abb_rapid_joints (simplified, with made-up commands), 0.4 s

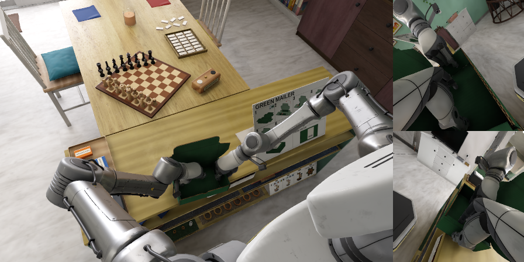R joints 60 49 -117 96 -42 1 97, 434 -116 786, 0 1 -100, 13 99 1, 4, tips 17 39 133, 16 69 135, 7 48 68, -11 46 60. L joints 64 33 -120 90 -6 -4 61, 479 10 768, 10 -1 -99, 2 100 -1, 51, tips 11 -5 134, 15 -96 135, 7 -47 79, -11 -44 71. Torso joints 844. Base. Camera 90 241 1779, 50 -29 -82, -43 -90 6
T_ROB_R: MoveAbsJ [60.4,48.9,-117.1,96.0,-41.8,1.4,96.8], v10, fine, tool0;
T_ROB_R: g_MoveTo 3.9;
T_ROB_R: Set_thumb [16.7,38.6,132.9];
T_ROB_R: Set_index [16.2,69.4,134.6];
T_ROB_R: Set_middle [7.5,48.0,67.9];
T_ROB_R: Set_ring [-10.7,46.1,59.9];
T_ROB_L: MoveAbsJ [64.2,33.4,-119.5,90.3,-6.0,-4.5,61.0], v10, fine, tool0;
T_ROB_L: g_MoveTo 50.8;
T_ROB_L: Set_thumb [11.1,-4.7,133.6];
T_ROB_L: Set_index [15.5,-96.4,134.9];
T_ROB_L: Set_middle [6.6,-47.1,79.2];
T_ROB_L: Set_ring [-10.9,-44.0,70.5];
Set_torso [844.3];
Set_base [0.0,0.0,0.0];

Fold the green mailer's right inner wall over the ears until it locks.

T_ROB_R: MoveAbsJ [61.6,49.3,-118.1,96.8,-41.6,1.2,97.3], v20, fine, tool0;
T_ROB_R: g_MoveTo 0.0;
T_ROB_R: Set_thumb [16.7,62.6,122.7];
T_ROB_R: Set_index [21.2,42.1,123.6];
T_ROB_R: Set_middle [7.4,48.1,67.9];
T_ROB_R: Set_ring [-10.7,46.1,59.8];
T_ROB_L: MoveAbsJ [60.8,33.7,-116.9,87.7,-7.1,-2.1,59.3], v40, fine, tool0;
T_ROB_L: g_MoveTo 48.9;
T_ROB_L: Set_thumb [10.9,-6.6,134.5];
T_ROB_L: Set_index [15.7,-95.9,135.1];
T_ROB_L: Set_middle [6.6,-47.1,79.3];
T_ROB_L: Set_ring [-10.9,-44.0,70.6];
